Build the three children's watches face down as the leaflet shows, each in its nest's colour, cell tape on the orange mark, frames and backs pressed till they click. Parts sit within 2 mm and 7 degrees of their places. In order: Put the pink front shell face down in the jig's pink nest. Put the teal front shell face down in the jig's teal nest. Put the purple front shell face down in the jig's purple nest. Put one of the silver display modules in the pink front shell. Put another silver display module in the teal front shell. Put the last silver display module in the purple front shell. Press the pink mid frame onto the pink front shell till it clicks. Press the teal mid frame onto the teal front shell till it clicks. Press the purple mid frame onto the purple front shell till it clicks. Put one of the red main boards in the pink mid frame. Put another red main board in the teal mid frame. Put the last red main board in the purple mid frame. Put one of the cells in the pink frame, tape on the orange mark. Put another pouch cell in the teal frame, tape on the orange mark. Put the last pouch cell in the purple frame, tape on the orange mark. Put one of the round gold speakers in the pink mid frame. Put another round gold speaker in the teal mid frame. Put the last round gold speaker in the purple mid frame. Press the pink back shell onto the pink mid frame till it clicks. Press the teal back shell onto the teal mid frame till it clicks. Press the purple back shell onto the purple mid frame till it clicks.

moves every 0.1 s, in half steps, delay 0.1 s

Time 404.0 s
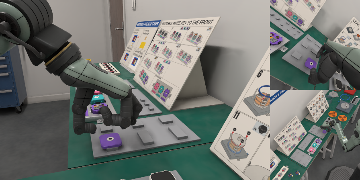C516 R487549357500600500597500526029t522523629i522590630m508552590r487548580e382511377

hold
R501508504
R503518509500498500500
R503522509
R501520507
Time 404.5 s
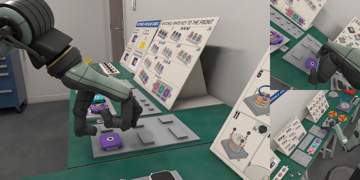C516 R488551358500600500596500527029t522523629i522590630m508552590r487548580e382511377

R500516503
R500514500
R500510500
R500506500
hold
